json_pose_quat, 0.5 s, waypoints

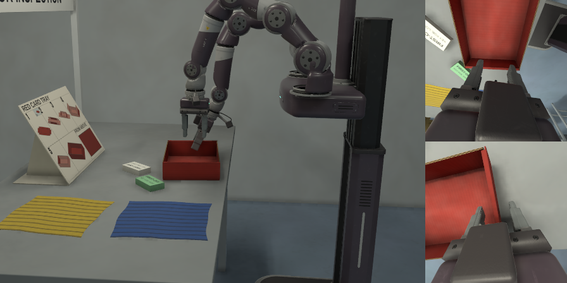R 471 -122 50, 40 5 -92, 12 -99 -1, 56. L 441 104 153, 0 -1 -100, -100 0 0, 56. Base. Camera 193 1778 580, 11 -96 -26, -99 -11 1
{"right": {"position": [0.471, -0.122, 0.050], "rotation": [0.016, -0.977, -0.059, -0.205], "gripper": 0.056}, "left": {"position": [0.441, 0.104, 0.153], "rotation": [0.002, 0.708, -0.707, 0.004], "gripper": 0.056}, "base": [0.000, 0.000, 0.000]}

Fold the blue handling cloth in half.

{"right": {"position": [0.459, -0.129, 0.108], "rotation": [0.002, -0.989, -0.124, -0.075]}}
